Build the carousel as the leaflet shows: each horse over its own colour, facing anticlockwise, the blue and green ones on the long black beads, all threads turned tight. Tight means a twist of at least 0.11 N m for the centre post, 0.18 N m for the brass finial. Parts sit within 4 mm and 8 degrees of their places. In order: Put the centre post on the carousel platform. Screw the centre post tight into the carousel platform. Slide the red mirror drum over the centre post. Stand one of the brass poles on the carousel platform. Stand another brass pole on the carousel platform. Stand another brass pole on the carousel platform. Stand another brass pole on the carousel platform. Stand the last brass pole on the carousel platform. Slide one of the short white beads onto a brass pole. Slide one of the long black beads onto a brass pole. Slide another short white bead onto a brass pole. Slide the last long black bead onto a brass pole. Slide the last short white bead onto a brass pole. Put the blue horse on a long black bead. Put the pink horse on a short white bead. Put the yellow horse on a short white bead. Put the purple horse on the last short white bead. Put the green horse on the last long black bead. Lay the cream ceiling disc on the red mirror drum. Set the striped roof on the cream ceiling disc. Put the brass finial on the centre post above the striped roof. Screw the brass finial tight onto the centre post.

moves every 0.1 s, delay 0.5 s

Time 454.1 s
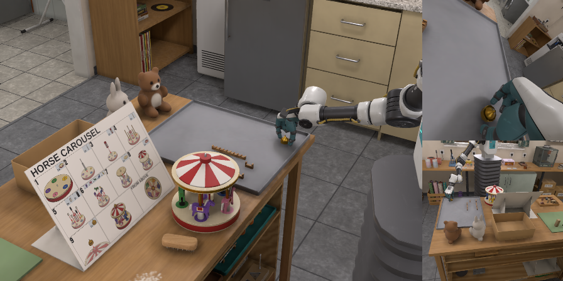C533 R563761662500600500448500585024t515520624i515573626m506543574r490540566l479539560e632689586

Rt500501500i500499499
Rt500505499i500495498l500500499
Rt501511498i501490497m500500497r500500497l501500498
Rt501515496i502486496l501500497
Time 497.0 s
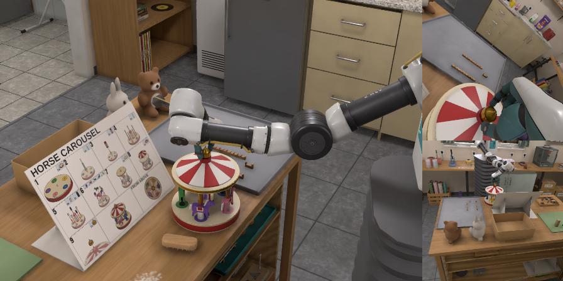C533 R495714572500600500551500586019t515523625i515570625m507545563r489542556l478542551e559676528

R501498499500446500500r500500502
R501498499500446500500r500500502
R501498499500445501500r500500502
R501498499500445501500r500500502
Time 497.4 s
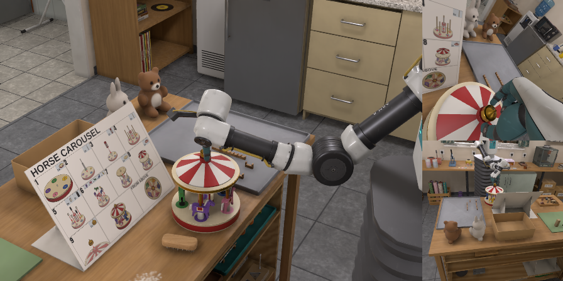C533 R495714572500600499474501597022t515521625i515572625m507544569r490540561l478540554e575694525

R501498499500446500500r500500502
R501498499500445500500
R500498499499446500500
R501498499499446499500
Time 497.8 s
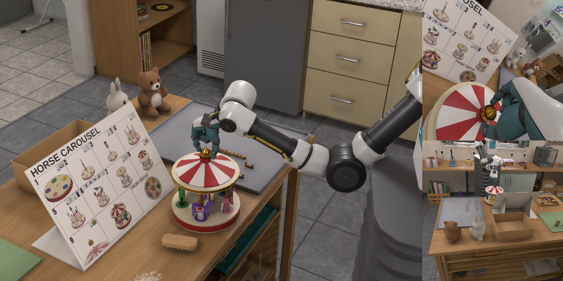C533 R495714572500600500416500554022t515521625i515573625m506543574r490540564l479539559e583700535

R501498499499446499500
R501498499499445500500
R501498499499446500500
R501497499500451500500
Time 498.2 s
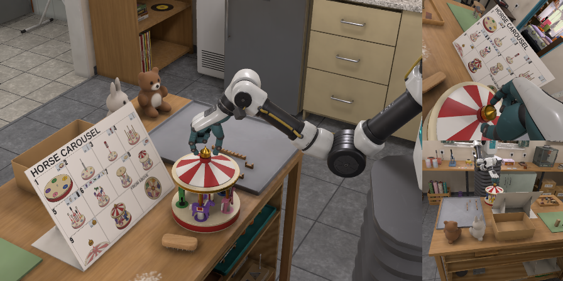C533 R495714572500600501400500491022t515521625i515573625m506543574r490540566l479539559e586698548

R501497498500457500500
R501498499500462500500
R501498498500470500500
R502497499500479500500
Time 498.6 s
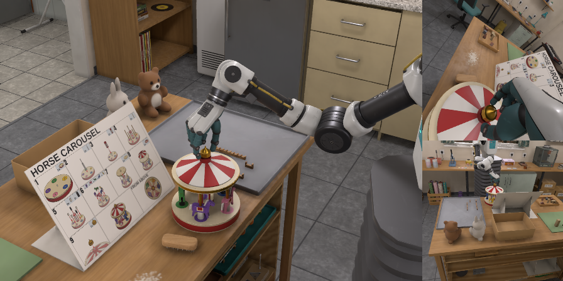C533 R495714572500600500440500420022t515521625i515573625m506543574r490540566l479539559e574684561

R502498498500489500500
hold
R502498499
R502498499
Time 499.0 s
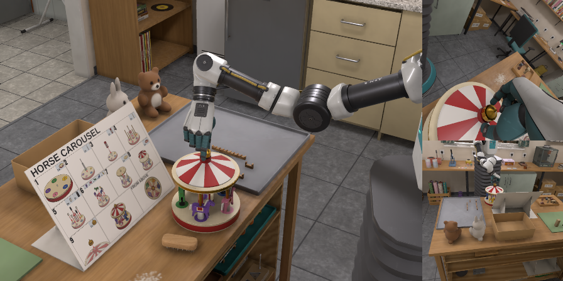C533 R495714572500600500487500401022t515521625i515573625m506543574r490540566l479539559e563671559

hold
hold
Rt500506500i499495500
hold
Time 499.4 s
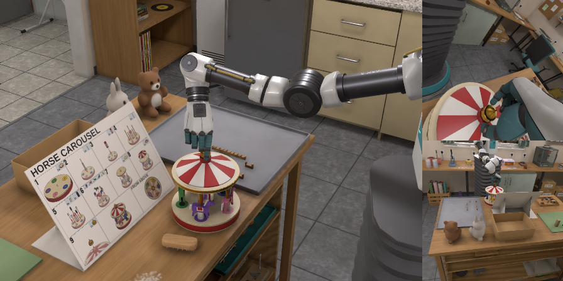C533 R495714572500600499507499400022t515521625i515573625m506543574r490540566l479539559e558662558

R502498498t500506500i500495500
R502498498500501500500t500505500i500494500
R502498498500503500500t500502500i500494500
R501498498501506500500t500503499i500497499
R501499499501516500500t501509498i501493498m500500499r500500499l500500499
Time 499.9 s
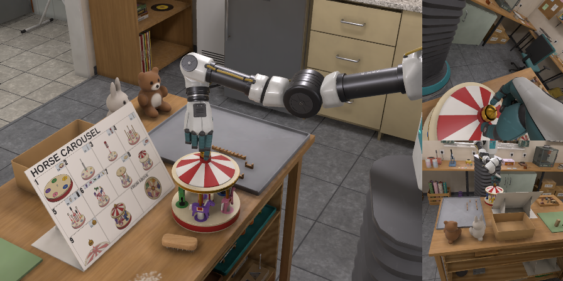C533 R495714572500600499507499400019t515524625i515571626m506543574r490540566l479539559e558662558

R501499499500526500500t502515496i502488496m500500497r500500497l500500497
R502498499500532501500t502516495i502486496
R502498498500539501500i502485496m500500497r500500497
R502498498500547500500m500500497r500500497l501501498
